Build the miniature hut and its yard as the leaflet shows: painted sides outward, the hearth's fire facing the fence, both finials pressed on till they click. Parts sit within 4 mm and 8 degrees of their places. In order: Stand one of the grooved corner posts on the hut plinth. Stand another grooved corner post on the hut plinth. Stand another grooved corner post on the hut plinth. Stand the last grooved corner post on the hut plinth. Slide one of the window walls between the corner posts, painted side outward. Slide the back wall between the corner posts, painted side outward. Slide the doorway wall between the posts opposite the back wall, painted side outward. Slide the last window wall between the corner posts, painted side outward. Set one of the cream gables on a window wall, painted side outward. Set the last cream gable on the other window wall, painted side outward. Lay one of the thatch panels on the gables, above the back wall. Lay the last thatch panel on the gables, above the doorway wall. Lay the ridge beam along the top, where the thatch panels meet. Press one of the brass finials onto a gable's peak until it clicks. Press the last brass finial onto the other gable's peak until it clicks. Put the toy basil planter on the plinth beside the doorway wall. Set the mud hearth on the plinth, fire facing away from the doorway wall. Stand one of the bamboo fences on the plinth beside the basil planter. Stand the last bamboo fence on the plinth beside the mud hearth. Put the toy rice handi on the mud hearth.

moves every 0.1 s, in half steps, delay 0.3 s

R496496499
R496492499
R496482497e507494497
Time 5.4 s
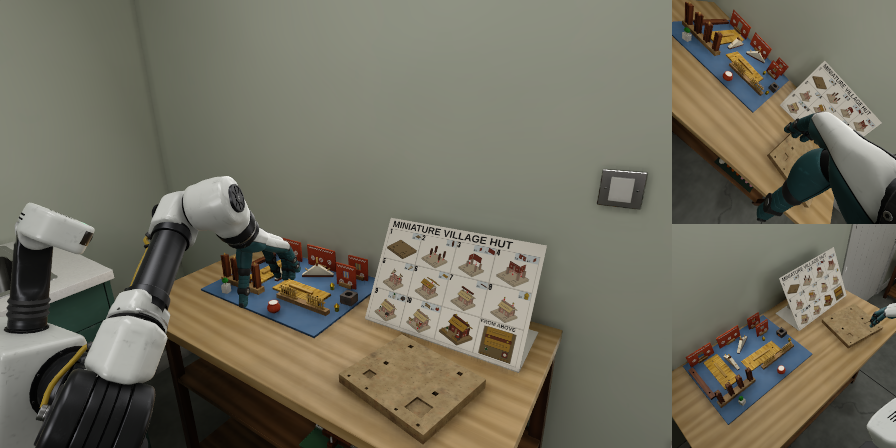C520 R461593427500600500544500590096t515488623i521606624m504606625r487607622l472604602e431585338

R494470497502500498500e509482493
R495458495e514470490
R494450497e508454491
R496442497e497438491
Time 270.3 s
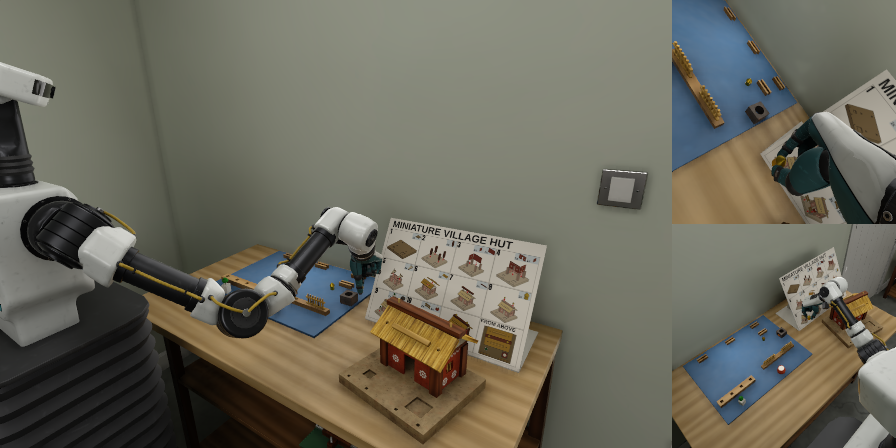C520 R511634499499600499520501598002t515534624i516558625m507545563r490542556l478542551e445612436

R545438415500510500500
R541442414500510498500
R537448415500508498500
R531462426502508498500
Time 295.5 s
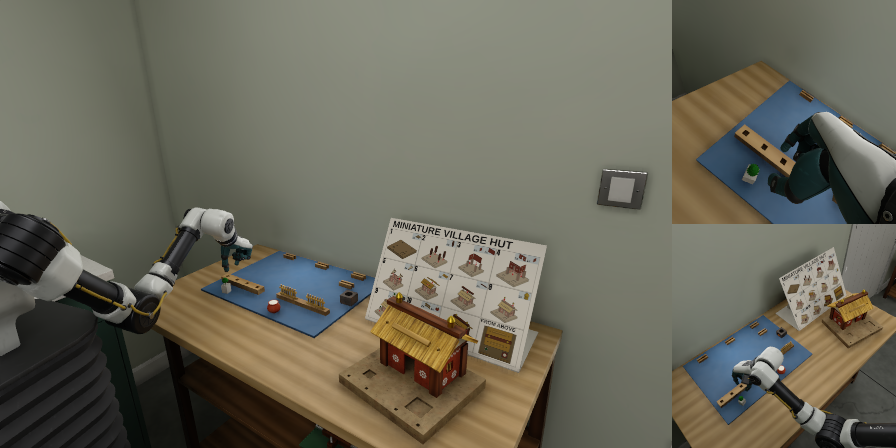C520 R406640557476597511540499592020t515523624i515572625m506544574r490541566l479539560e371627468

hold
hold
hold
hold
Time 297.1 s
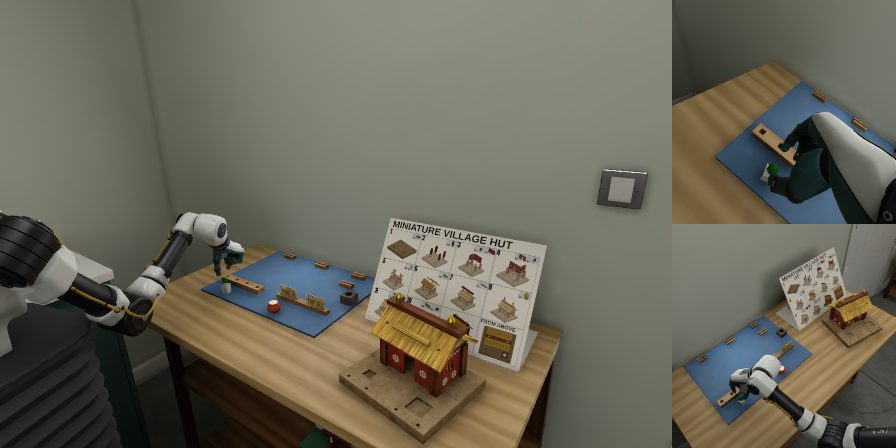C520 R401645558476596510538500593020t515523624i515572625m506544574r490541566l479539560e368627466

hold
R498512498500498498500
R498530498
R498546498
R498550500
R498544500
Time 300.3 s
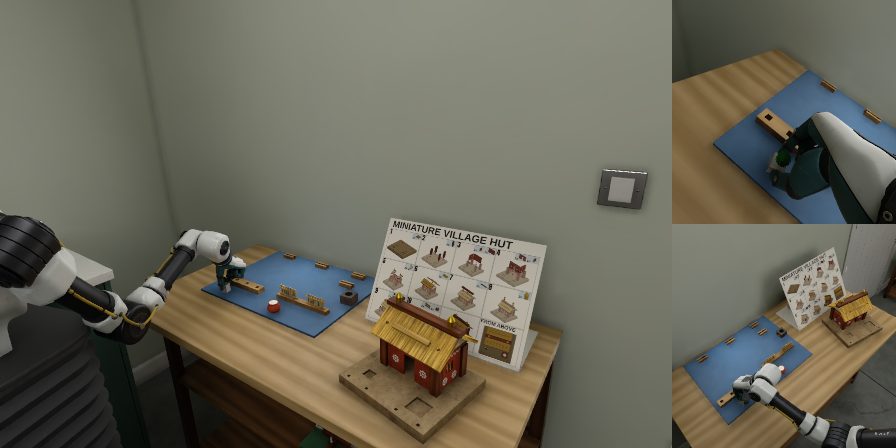C520 R401656558476597510537500593009t515528624i516561625m507544566r490541558l479540553e368630462

R501400496498502500500
R513416484498508500500
R530436467500516500500
R553456442500528500500
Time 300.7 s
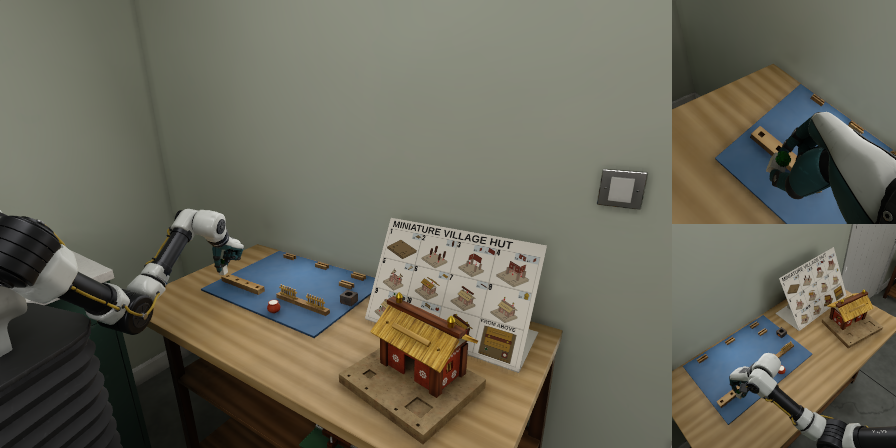C520 R401639558476597510537499593009t515528625i516561625m507544565r490542558l478541552e368626467

R568468425500538500500
R578476414500544500500
R580484412500544500500
R580490412500544500500
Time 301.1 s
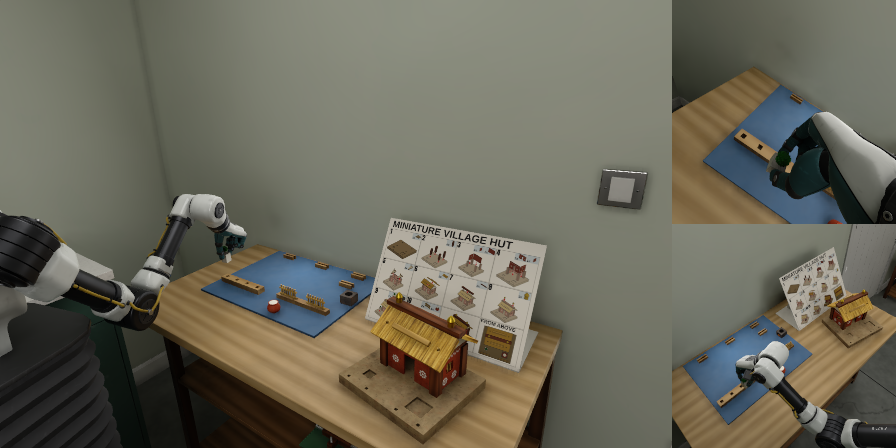C520 R409627550478597513550500587009t515528625i516561625m507544565r490542558l478541552e372625468

R583496411498546500500
R583498411498546500500
R580500412500544500500
R580502412500544500500
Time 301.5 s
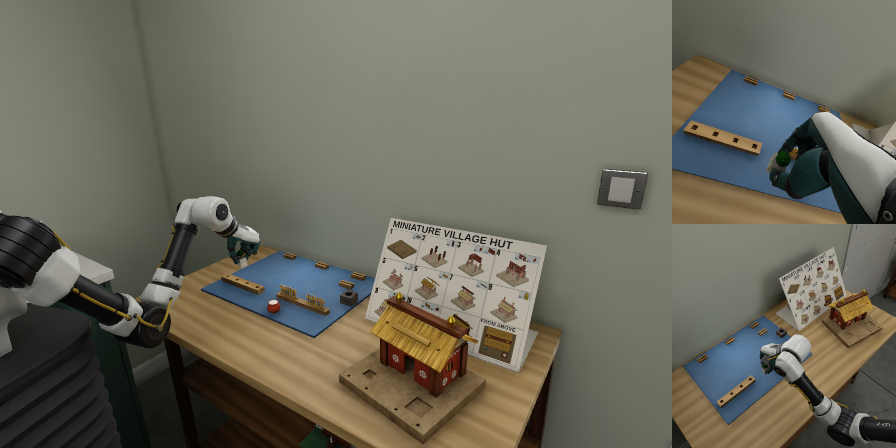C520 R426625533483597520574499567009t515528625i516561625m507544565r490542558l478541552e381630458

R583502411500546500500
R580504412500544500500
R580506414498544500500
R580508414498544500500
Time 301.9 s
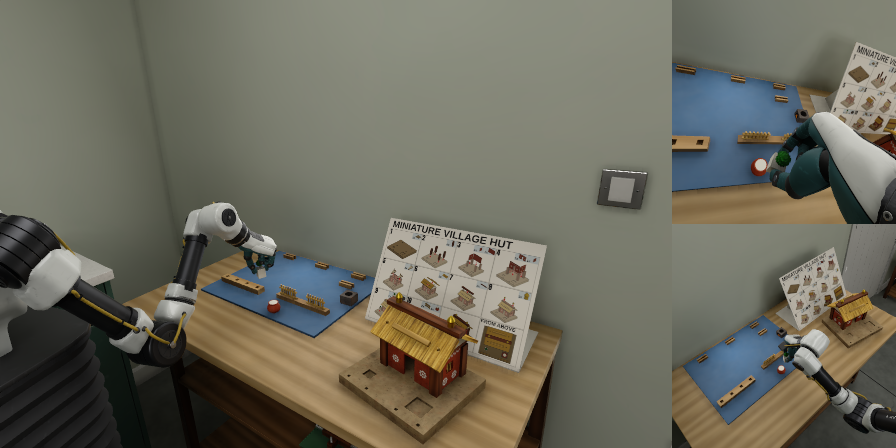C520 R443626515489597524591500541009t515528625i516561625m507544565r490542558l478541552e395634444

R580510414500546500500
R580512414500546500500
R580512414500546500500t502508498
R580514414500544500500
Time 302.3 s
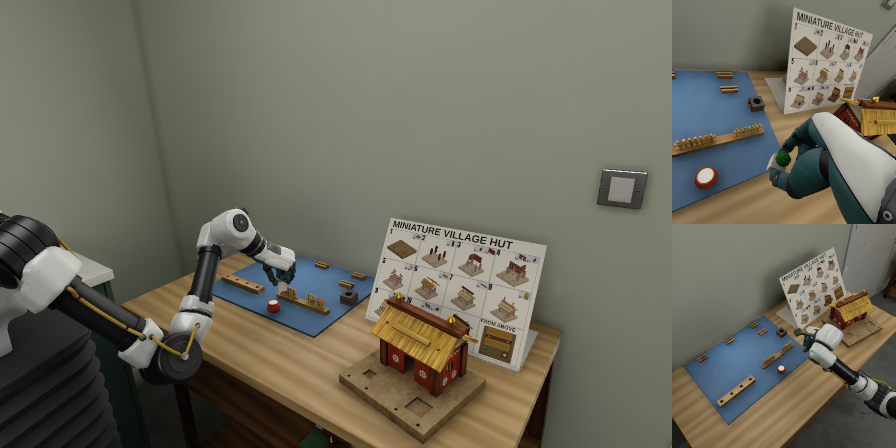C520 R460628498497597526599500511009t515528625i516561625m507544565r490542558l478541552e410631426

R580516414500544500500
R580518414498544500500
R580518416498544500500
R577522418500544498500
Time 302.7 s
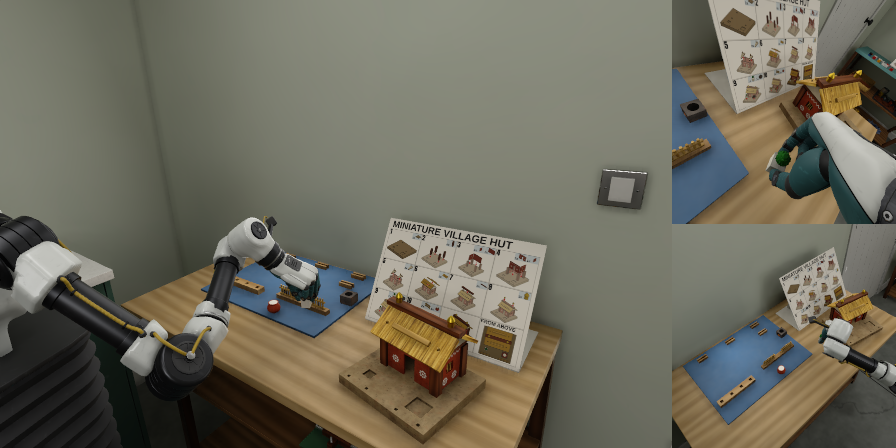C520 R476632481504597526598501480009t516529624i516561625m507544565r490542558l478541552e423620406

R580526416500546498500
R577532418500544500500
R575536422500542500500
R563542432500536500500
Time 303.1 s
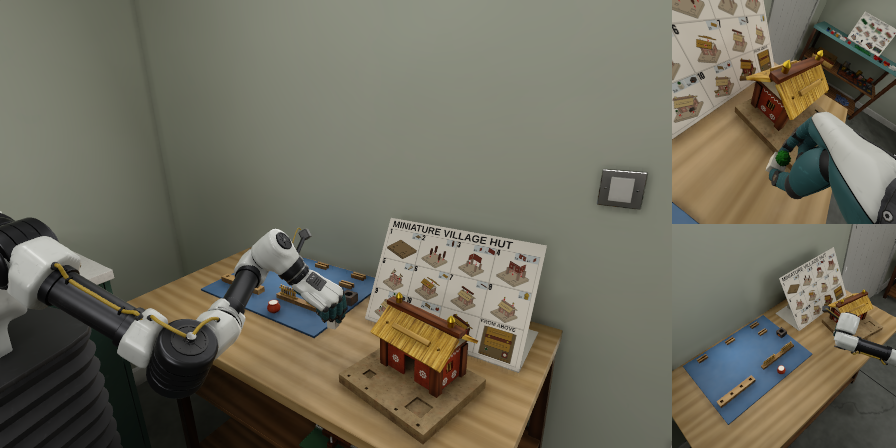C520 R493637464512597523587500452009t516529624i516561625m507544565r490542558l478541552e431606393

R550546446498530498500
R531544465498518500500
R513536484500508500500
R501518496
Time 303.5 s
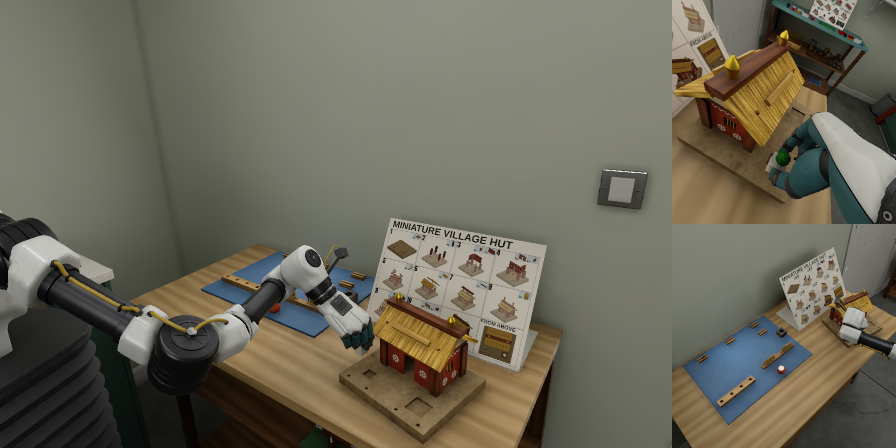C520 R508645449517597519571501430009t516529624i516561625m507544565r490542558l478541552e432603392

hold
R496498499498500498500
hold
hold
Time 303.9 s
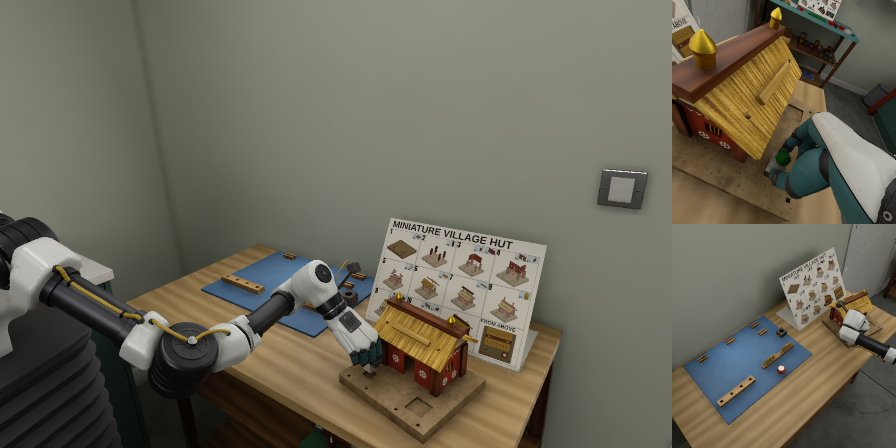C520 R511651446518597518567501426009t516529624i516561625m507544565r490542558l478541552e430608395

hold
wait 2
R498494502t500508498i501493499
hold
hold
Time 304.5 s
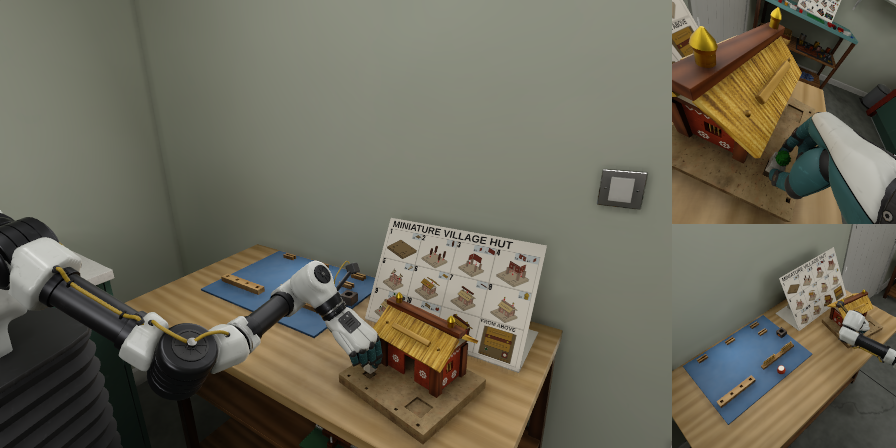C520 R511652446519597517567500426009t516529624i516561625m507544565r490542558l478541552e430609396

hold
R496506499
R494514499500502498500
R494512499
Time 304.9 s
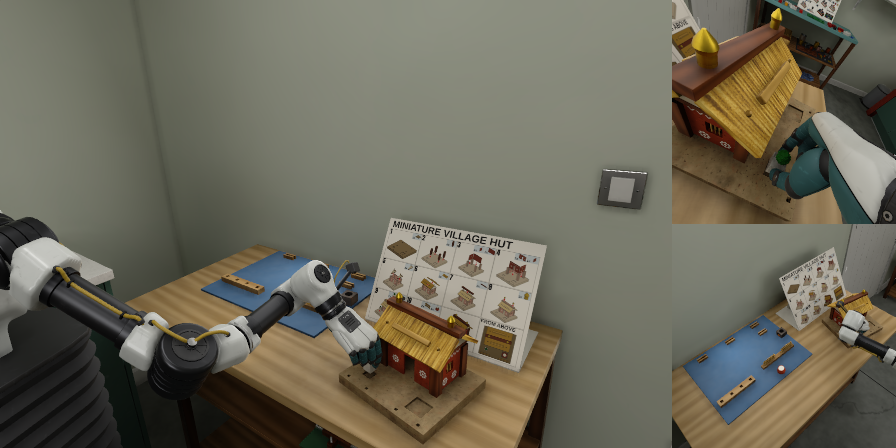C520 R511651446519597517567500426009t516529624i516562626m507544564r490542558l478541552e430609396

hold
R496496499498500500500
hold
hold
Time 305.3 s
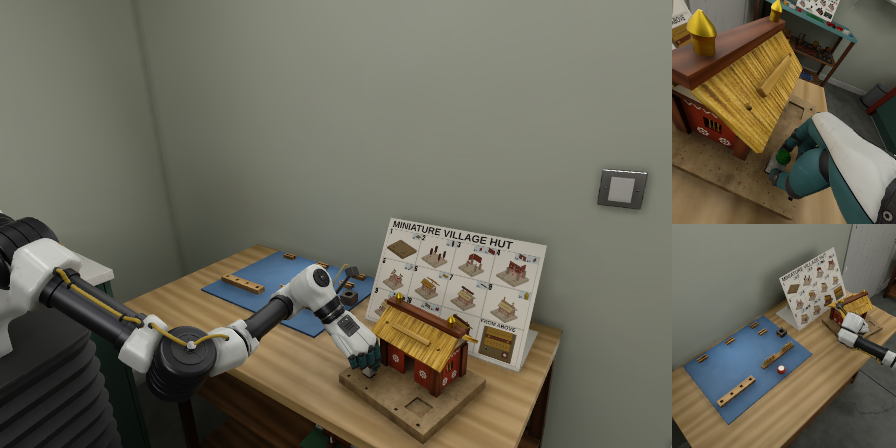C520 R511654446520597517566500425009t516529624i516562626m507544564r490542558l478541552e429611396

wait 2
R500498500
R500500500
R500504500
R498506500500500498500
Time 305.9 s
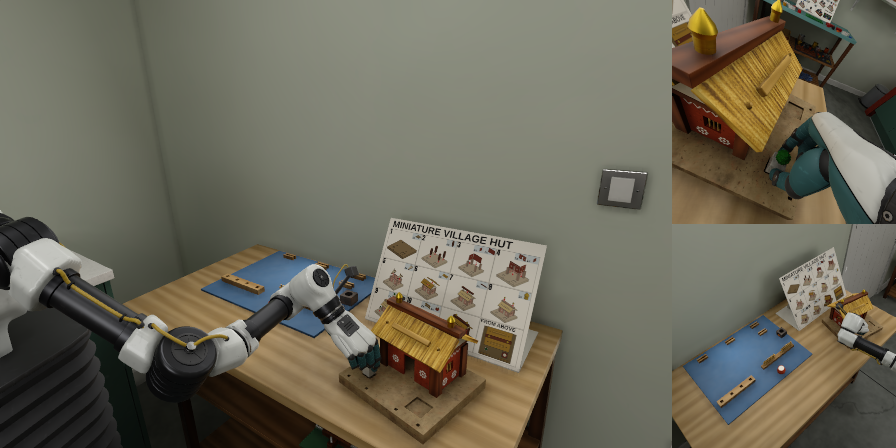C520 R510654446520597516566499425009t516529624i516562626m507544564r490542558l478541552e429611397

R496508499
R496506497
hold
hold
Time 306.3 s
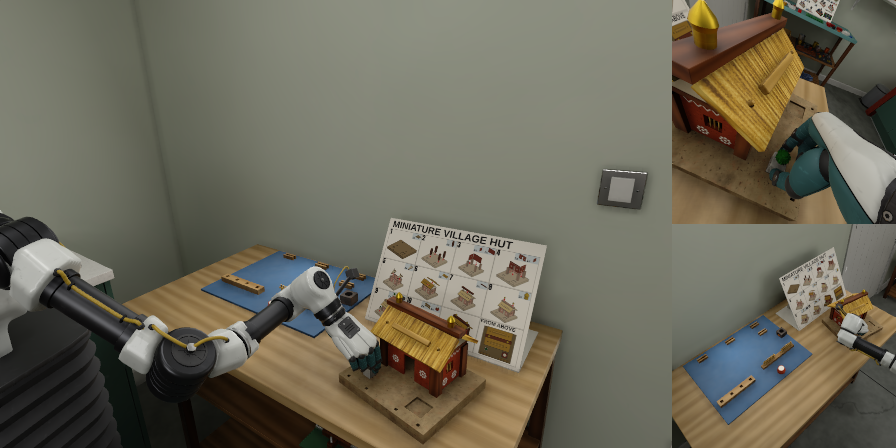C520 R511655446520597517566499425009t516529624i516562626m507544564r490542558l478541552e428612398

Rt500504499i500496499
Rt499500500i499500500
Rt500498500i500502500
Rt500496500i500504500
Rt500491500i500511499m500500502r500500502l500500502
Ri500509499r500500503l501498503
